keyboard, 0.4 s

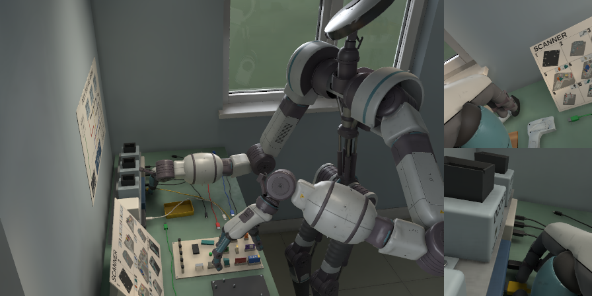R -343 1165 1675, -38 92 6, 4 -5 100, 3, tips 22 41 133, 27 72 136, 9 56 79. L 55 859 911, 0 100 0, 89 0 46, 119, tips 21 13 152, 30 -130 154, 6 -130 154. Base. Camera 1911, 0 49 87, 100 -1 0

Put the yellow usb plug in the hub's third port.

R> d5 w3 thumb -3 -17 9 index -4 19 11
